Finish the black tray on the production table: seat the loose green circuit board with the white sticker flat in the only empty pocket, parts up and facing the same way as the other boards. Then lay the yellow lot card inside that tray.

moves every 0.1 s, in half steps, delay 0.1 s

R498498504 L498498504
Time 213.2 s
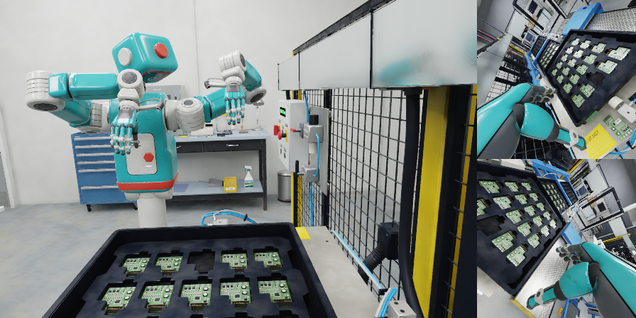C512 R440532436500600500502500400063t510492581i514569582m503570583r492570580l481569568e386498452 L498520457500600500498500600063t510508581i514431582m503430583r492430580l481431568e513500524

Lm500501500
R497500502 Li499500500m500513499r500507501l500501501
R497500502 L497500502i497500500m500529490r500528496l501516505
Li496500500m501536475r501542478l504536497
Lm501527471r502534465l505541479
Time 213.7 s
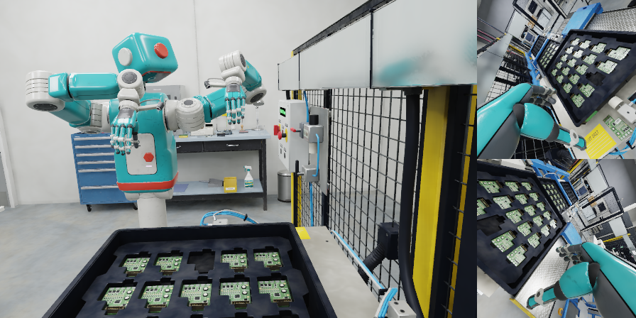C512 R440532436500600500502500400063t510492581i514569582m503570583r492570580l481569568e386498452 L498520457500600500498500600057t510508581i512431582m502452578r492448580l482441571e513500524

Lr501516471l503526470
Ll501508475
Lm501501495l500500490
Lr500500498
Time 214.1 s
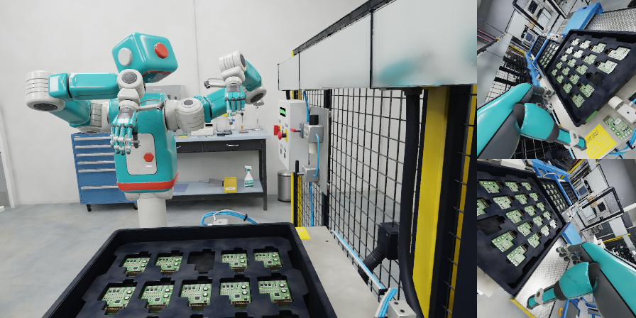C512 R440532436500600500502500400063t510492581i514569582m503570583r492570580l481569568e386498452 L498520457500600500498500600047t510508581i510431582m504471552r493474547l486475542e513500524

L501524502501500502500l501500499
L505566497502500508500m500500499
L509594495504500511500r500500499
L510600494505502513500r500500499l500500499
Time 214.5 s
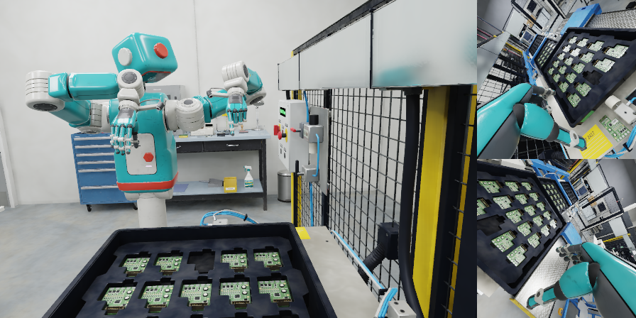C512 R440532436500600500502500400063t510492581i514569582m503570583r492570580l481569568e386498452 L499529456496600502498498600047t510508581i510431582m504471549r493474545l486475541e513502525

L510600494505502513500r500500499
L510600494504500511500r500500499
L510598494504500511500r500500499l500500499
L509594495504500511500
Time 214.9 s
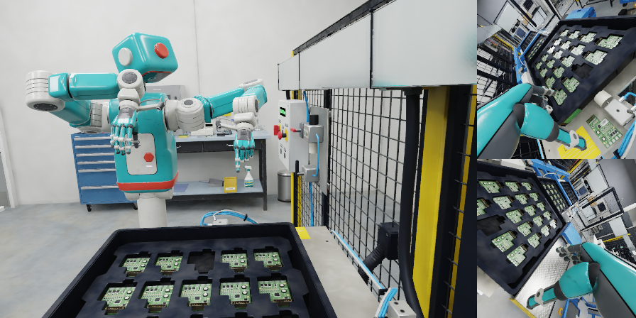C512 R441532436500600500502500400063t510492581i514569582m503570583r492570580l481569568e386498452 L502551454486599506499494600047t510508581i510431582m504471549r493474544l486475540e515504523

L507580496503500510500
L506562499502500508500
L503538501
L498514501501500502500
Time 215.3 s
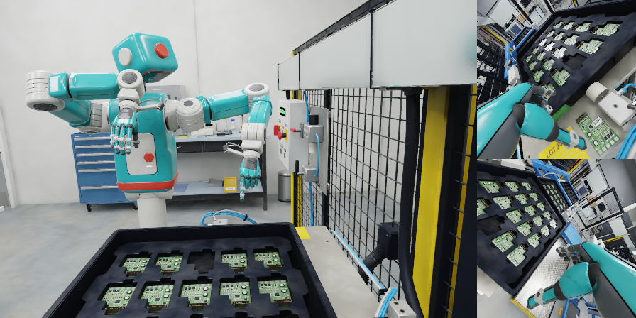C512 R441532436500600500502500400063t510492581i514569582m503570583r492570580l481569568e386498452 L504568453479598508500492600047t510508581i510431582m504471549r493474544l486475539e518508516

L497502502
hold
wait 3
L495496503
hold
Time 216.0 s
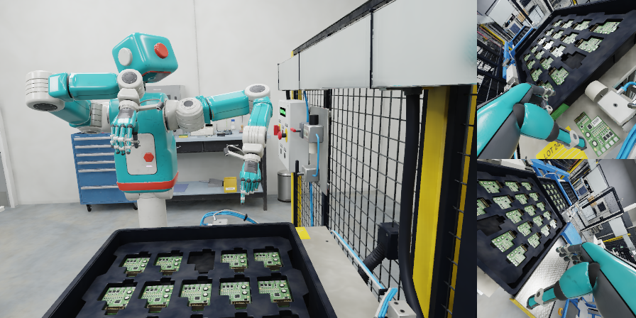C512 R440532436500600500502500400063t510492581i514569582m503570583r492570580l481569568e386498452 L504569453479597509500491600047t510508581i510431582m504471549r493474544l486475539e518509515

hold
L498500504t500499500i500501500
L498510504t500486501i500512501
L499522503t500486501i500514501
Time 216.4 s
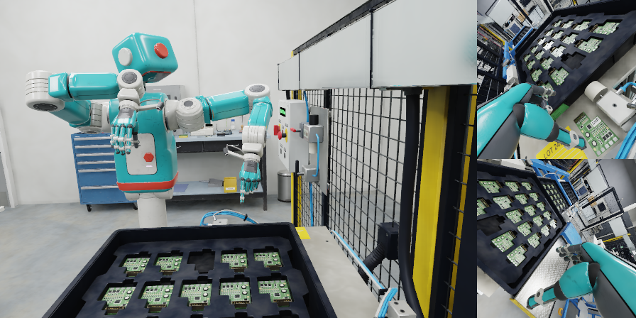C512 R440532436500600500502500400063t510492581i514569582m503570583r492570580l481569568e386498452 L503569453479597509500491600045t510507581i510432582m504471549r493474544l486475539e518509515

L503530501t500487500i500513500
L503532501t500491500i500511500
L503534501t500492500i500511500
L503534498t500492500i500505500
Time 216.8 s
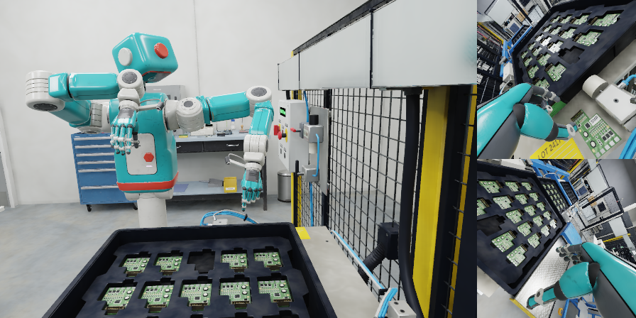C512 R441532436500600500502500400063t510492581i514569582m503570583r492570580l481569568e386498452 L504575453479597509500491600021t510491582i510449583m504471549r493474544l486475539e519511513

L502534496t500493500i500505500
L502534496t500492498i501512497m500500499r500500499
L502532496t500497500i500503500m499500500r500499500
L501530495t501486496i502513496m500500499r500500499
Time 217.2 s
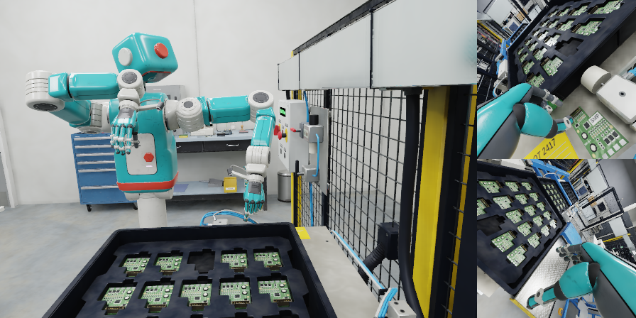C512 R440532436500600500502500400063t510492581i514569582m503570583r492570580l481569568e386498452 L506583452479597509500491600007t510482582i510459582m504471549r493474543l486475539e520515509

L500528493t500501501i500495501m500500501r500500501
L500524493r500500501
L498518497i499492502r500500501
L497514499
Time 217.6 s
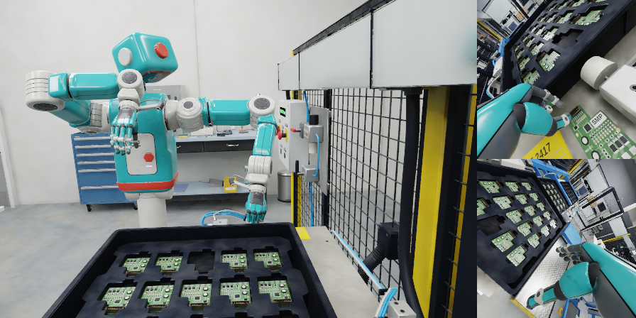C512 R440532436500600500502500400063t510492581i514569582m503570583r492570580l481569568e386498452 L507589450479597509500491600006t510480582i511457582m504471549r493474544l486475539e520519505

Lr500500499
L497502502
hold
hold
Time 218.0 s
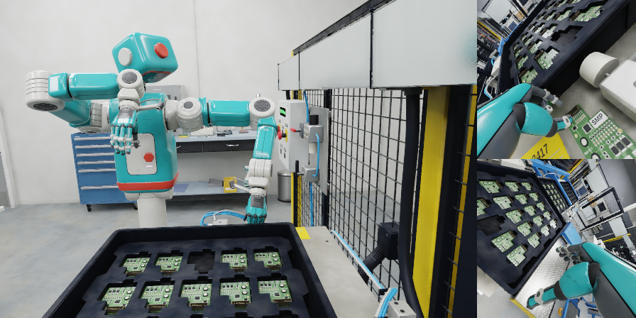C512 R440532436500600500502500400063t510492581i514569582m503570583r492570580l481569568e386498452 L507591449479597509500491600009t510482582i510456583m504471549r493474543l486475539e520520504

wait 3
L495498503
hold
hold
L495510503
L497518502
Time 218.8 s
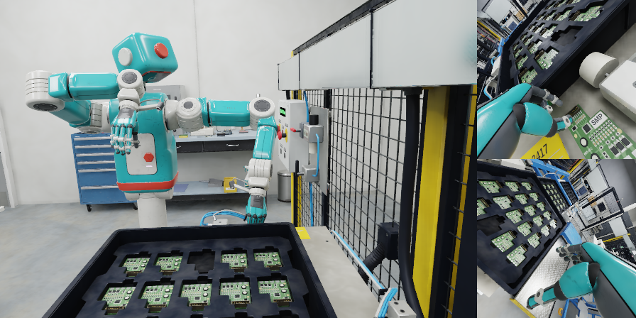C512 R440532436500600500502500400063t510492581i514569582m503570583r492570580l481569568e386498452 L507591449479597509500491600009t510482582i510456583m504471549r493474543l486475539e520520504

L496518500
L496516500
L496514500
L496510500m500500499
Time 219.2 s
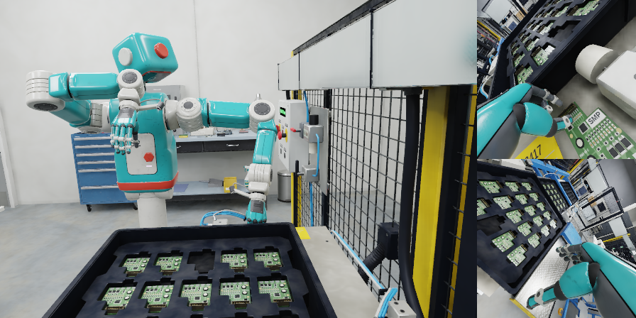C512 R440532437500600500502500400063t510492581i514569582m503570583r492570580l481569568e386498452 L507595450479597508500492600009t510482582i510456583m504471549r493474543l486475539e520522502

L496506500
hold
hold
hold
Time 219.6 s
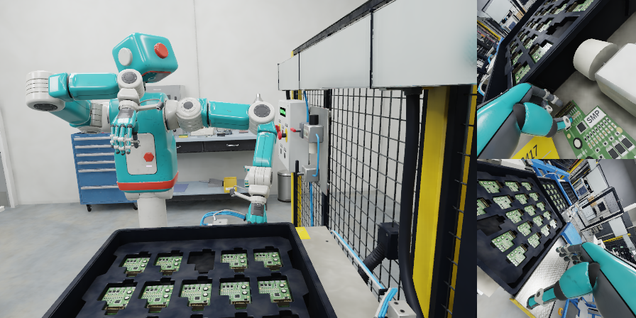C512 R440532436500600500502500400063t510492581i514569582m503570583r492570580l481569568e386498452 L507596450479597508500492600009t510482582i510456583m504471549r493474543l486475539e520523501

L496502500
L496504500
Lt499501499
hold
L496504500500500500500
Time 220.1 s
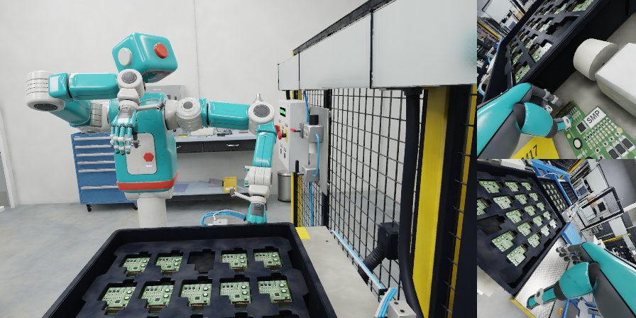C512 R440532436500600500502500400063t510492581i514569582m503570583r492570580l481569568e386499452 L507596449479597508500492600009t510483582i510456583m504471549r493474543l486475539e520523501

Lm500500501
Lt499500501
Lt499498501i500505500
L496502500t499497501
Lt499496500i500505500
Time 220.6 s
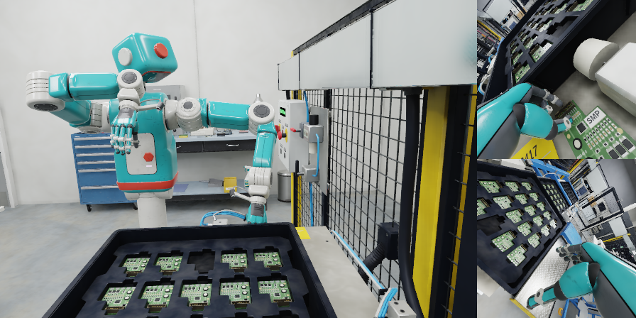C512 R440532436500600500502500400063t510492581i514569582m503570583r492570580l481569568e386499452 L507596449479598508499492600009t510483582i510456583m504471549r493474543l486475539e520523501

Lt500496500i501505500
Lt500495500i501505500
Li500503500
Lt500494500i500500499
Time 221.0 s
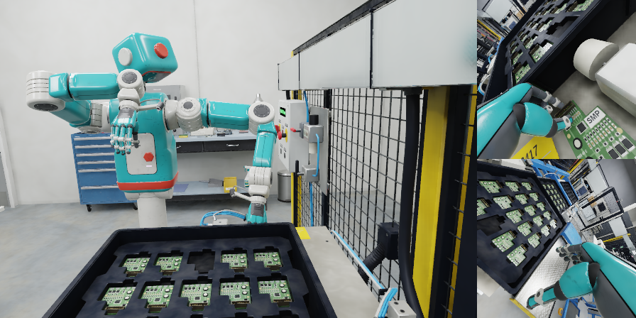C512 R440532436500600500502500400063t510492581i514569582m503570583r492570580l481569568e386499452 L507596449479597508499492600006t510482582i511462583m504471549r493474543l486475539e520523501

L496502500t500492499
L496500500t500491499
L497496499t500490499
L503488501
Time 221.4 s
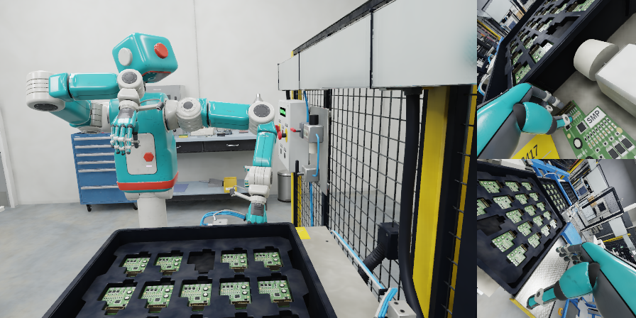C512 R440532436500600500502500400063t510492581i514569582m503570583r492570580l481569568e386499452 L507596449479597508499491600004t510480583i511461583m504471550r493474543l486475539e520523501

L508482502i500502499m500500499
L509480504t500493497i501509497m500500498r500500499l500499499
L509480504t501492496i502512496r500500498l501500498
L503486505t501490496m500500498l501500498
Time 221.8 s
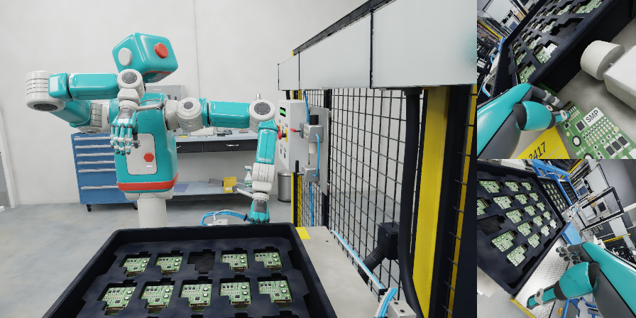C512 R440532436500600500502500400063t510492581i514569582m503570583r492570580l481569568e386498452 L509594449479597508500492600000t510475583i510460583m504471549r493474543l486474539e520521503

Lm500500498r500500498l501500498
Li501509497m500500498r500500498
L497498502m500500498l500500498
hold
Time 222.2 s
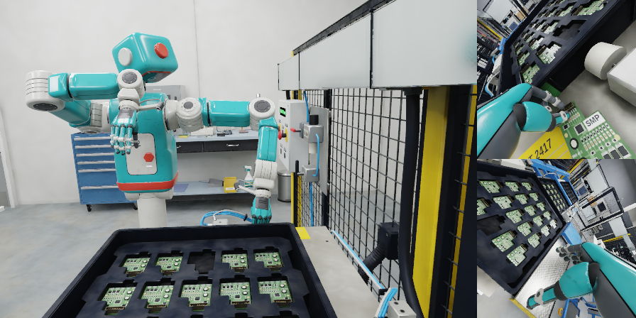C512 R440532436500600500502500400063t510492581i514569582m503570583r492570580l481569568e386498452 L510592450479597508500492600000t510475582i511462583m504471546r493474541l486474537e520520504

hold
L499484503t502490497m500500498r500499499l500499499
L502468503
L504450502
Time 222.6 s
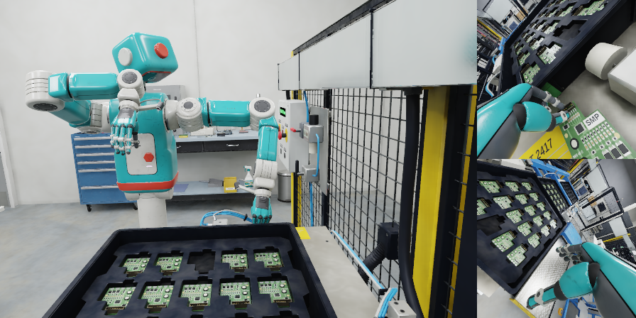C512 R441532436500600500502500400063t510492581i514569582m503570583r492570580l481569568e386498452 L510591450479597508500492600000t510475582i510462583m504471545r494474540l486474535e520520504

L501436497
L486430485500498500500
L472434468500496500500
L462458446499494503500
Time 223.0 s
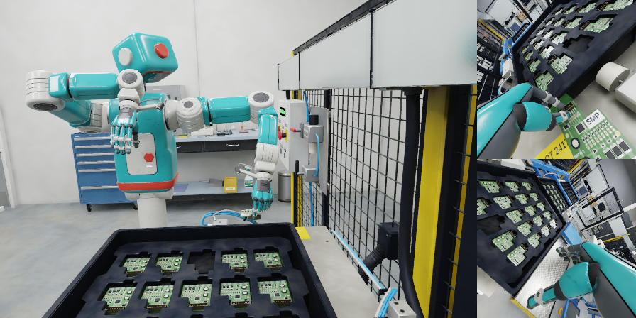C512 R440532436500600500502500400063t510492581i514569582m503570583r492570580l481569568e386498452 L510578448479597508499492600000t510475583i510462583m504471543r494473539l486473535e520515508

L453482428499492503500
L449494421499490503500
L449496421498490504500
L449500423498492504500
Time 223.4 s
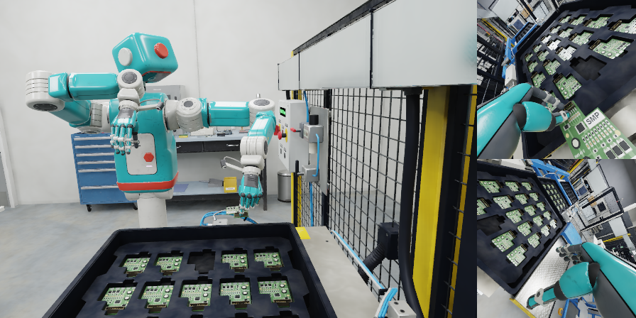C512 R440532436500600500502500400063t510492581i514569582m503570583r492570580l481569568e386498452 L501573433477597507494492599000t510475583i510462583m504471543r494473539l486473535e520521499

L448506426499494503500e475538425
L449516428
L448524431
L451532436
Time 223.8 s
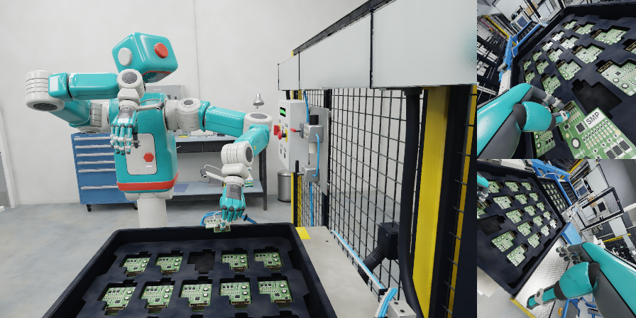C512 R440532436500600500502500400063t510492581i514569582m503570583r492570580l481569568e386498452 L491575416474597505489492599000t510475583i510462583m504471543r494473539l486473535e514530483

L457536446
L473536469
L488534491
L497522502
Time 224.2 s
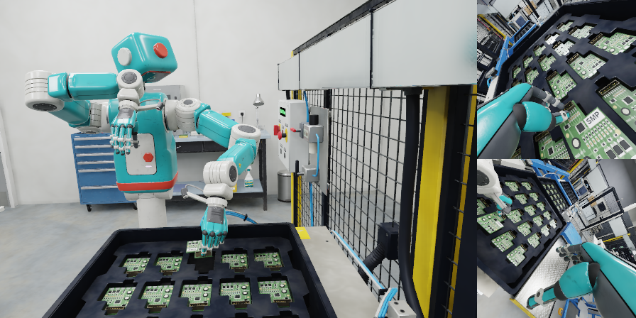C512 R440532436500600500502500400063t510492581i514569582m503570583r492570580l481569568e386498452 L482583404474597505489492599000t510475583i510462583m504471543r494473539l486473535e505536472

L499508505
L498500504
hold
hold
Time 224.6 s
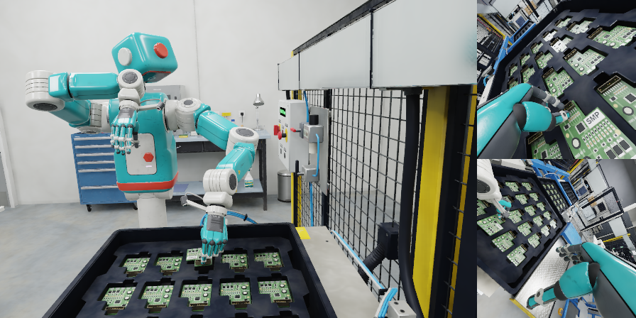C512 R441532436500600500502500400063t510492581i514569582m503570583r492570580l481569568e387498452 L482586404475597505489492599000t510475583i510462583m504471543r494473539l486473535e504538471

hold
hold
hold
L499498505
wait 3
L499500505497508502500
